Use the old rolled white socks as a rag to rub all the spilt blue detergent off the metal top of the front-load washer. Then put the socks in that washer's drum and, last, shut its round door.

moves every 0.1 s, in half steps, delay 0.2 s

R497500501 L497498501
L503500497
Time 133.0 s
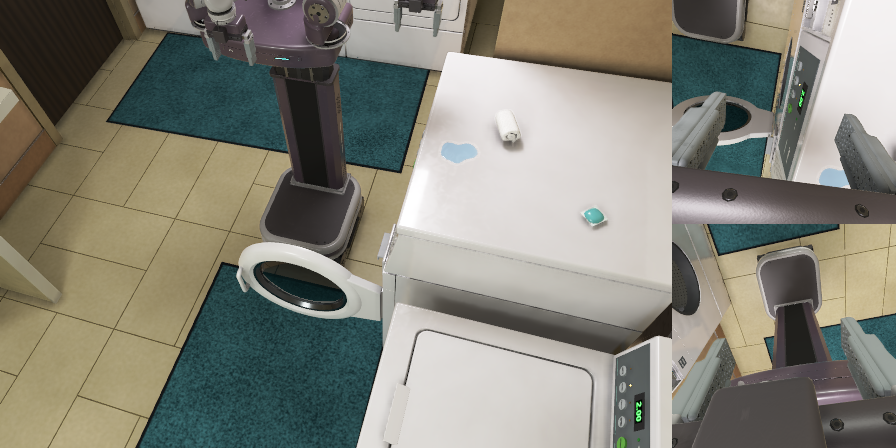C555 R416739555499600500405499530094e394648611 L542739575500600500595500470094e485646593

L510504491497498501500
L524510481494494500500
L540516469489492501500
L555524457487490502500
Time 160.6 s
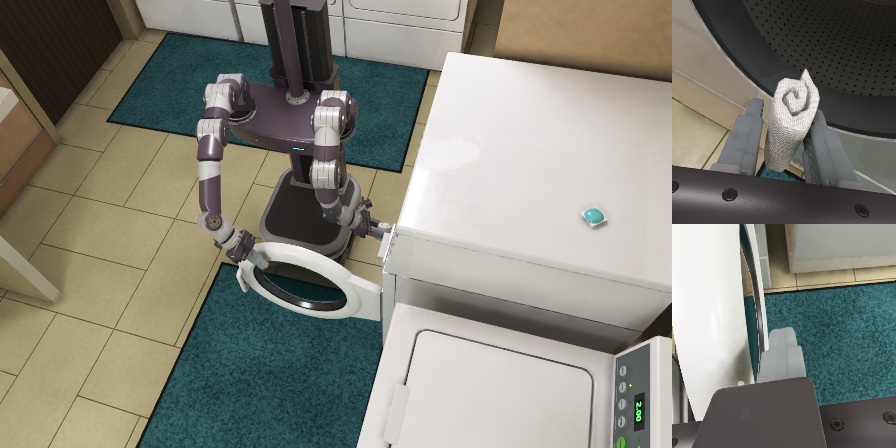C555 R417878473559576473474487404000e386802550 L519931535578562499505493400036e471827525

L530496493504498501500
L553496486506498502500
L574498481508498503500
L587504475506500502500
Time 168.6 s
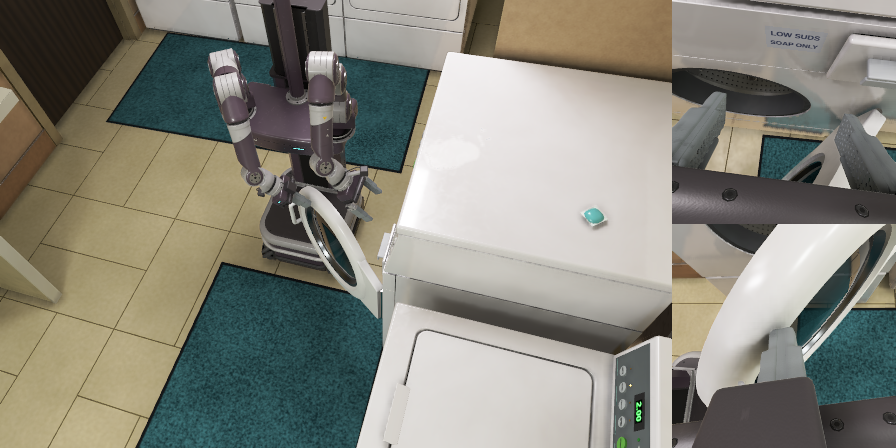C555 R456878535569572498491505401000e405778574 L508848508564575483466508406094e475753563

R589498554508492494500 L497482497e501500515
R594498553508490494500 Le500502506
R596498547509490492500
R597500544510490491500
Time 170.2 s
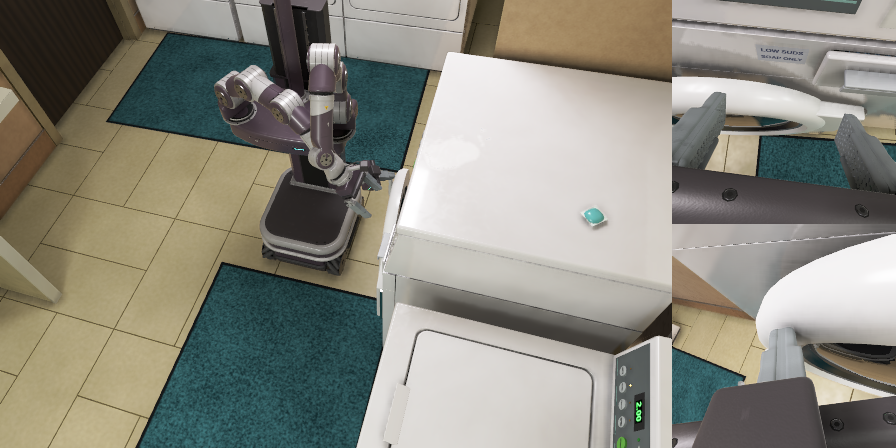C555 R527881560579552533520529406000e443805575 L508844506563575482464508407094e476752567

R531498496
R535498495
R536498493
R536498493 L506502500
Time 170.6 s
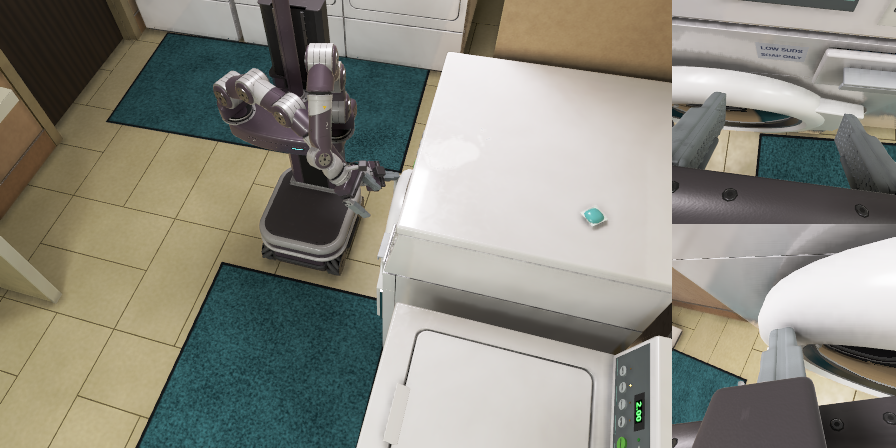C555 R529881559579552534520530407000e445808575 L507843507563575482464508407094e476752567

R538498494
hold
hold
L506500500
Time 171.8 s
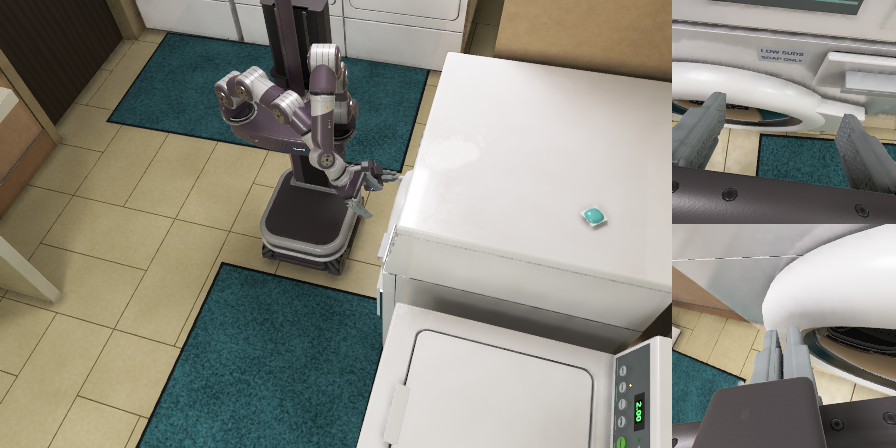C555 R523878558579552533519530406037e441802575 L508844506563575482464508407094e476752567

R439484486500498500540e482452471 Le501502498
R465490492500498500512e486478485 Le502500501
R486498497e492498497 Le500502500
R496498501500500500506e499498496 Le500504500
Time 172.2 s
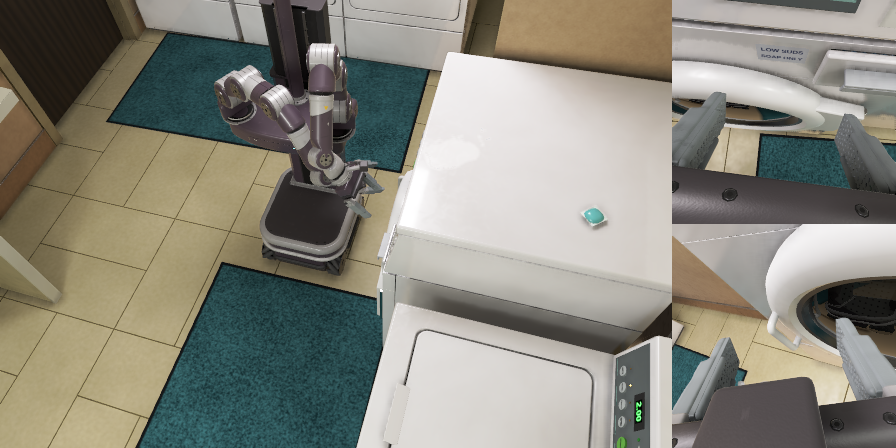C555 R511875555579551533520530407088e435794571 L508844506563575482464508407094e476752567

R493494496e507484485 Le500502500
R485496495
R484498499
Re499492497
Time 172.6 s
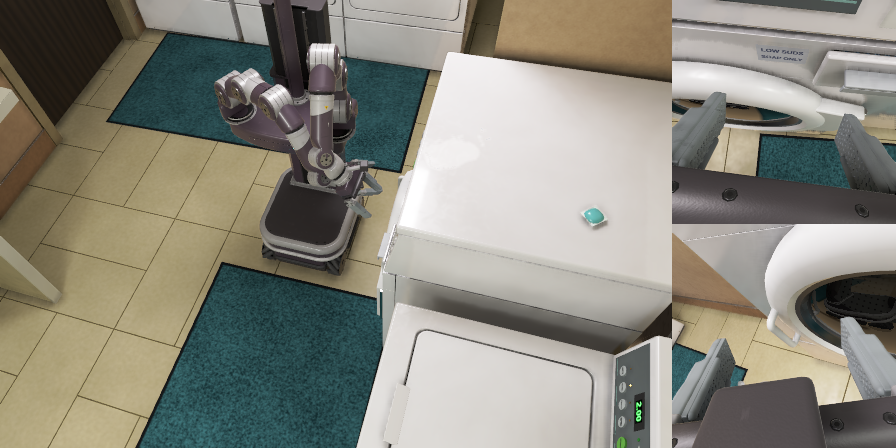C555 R510875554579551533520530407094e435792569 L508844506563575482465508407094e476753567

R497498503
hold
hold
hold
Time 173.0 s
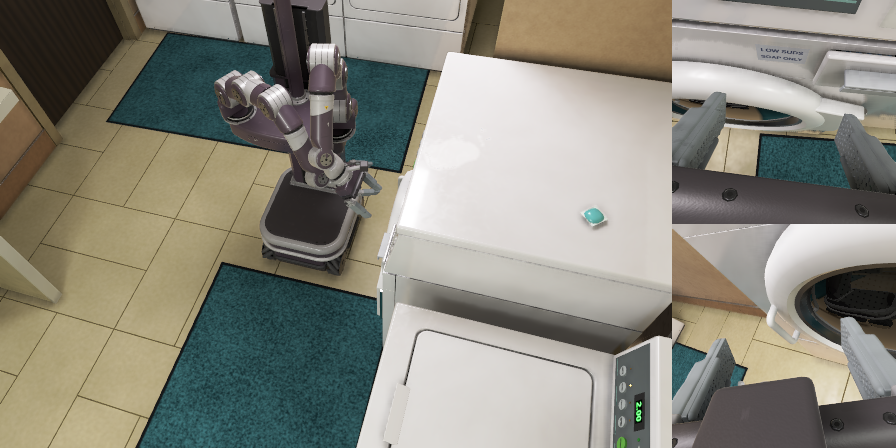C555 R509875554579551533520530407094e435791569 L508844506563575482464508407094e476753567

hold
hold
hold
hold
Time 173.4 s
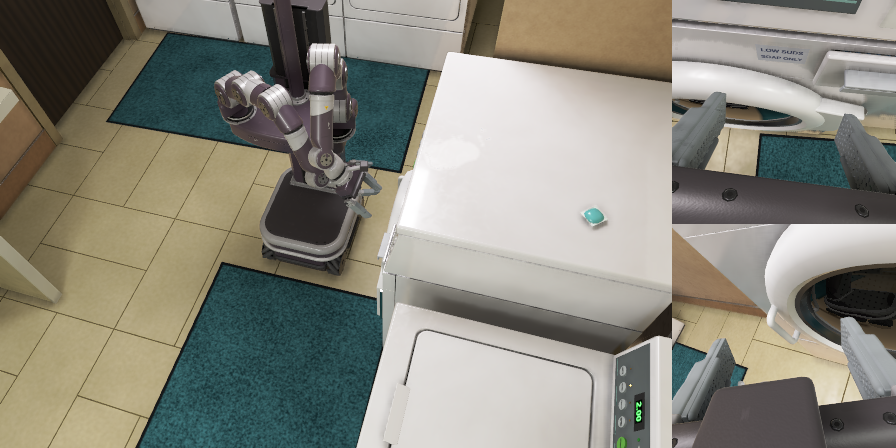C555 R509875554579551533520530407094e435791569 L508844506563575482464508407094e476753567

hold
hold
hold
hold
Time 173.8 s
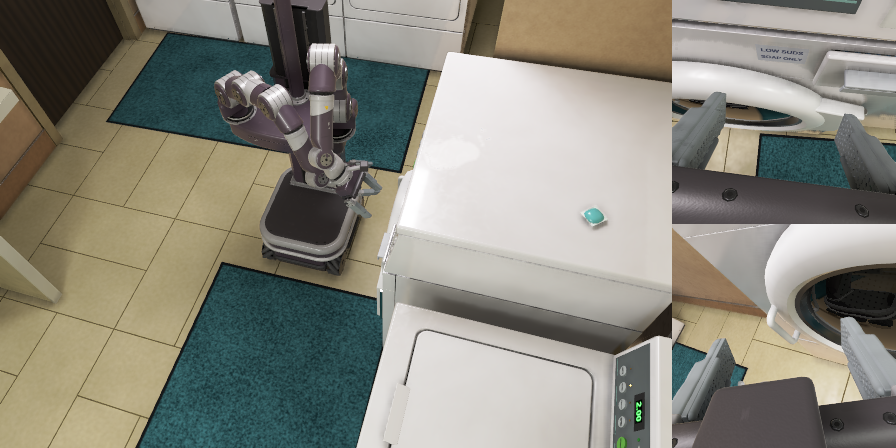C555 R509875554579551533520530407094e435791569 L508844506563575482464508407094e476753567

hold
hold
hold
hold
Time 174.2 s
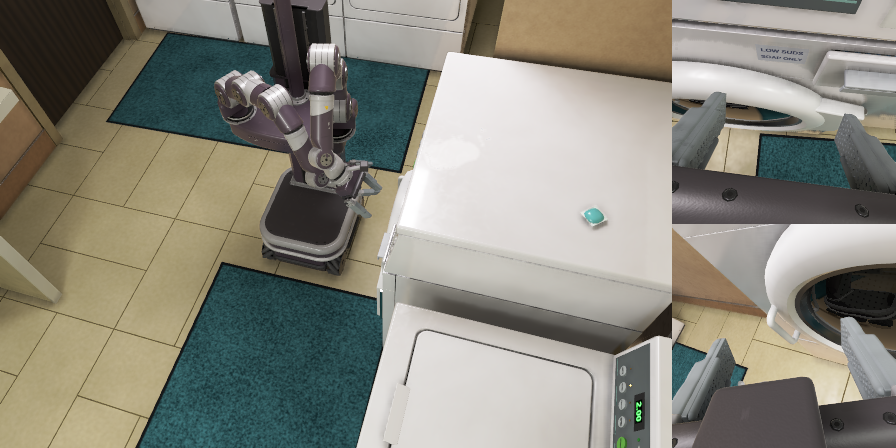C555 R509875554579551533520530407094e435791569 L508844506563575482464508407094e476753567

done
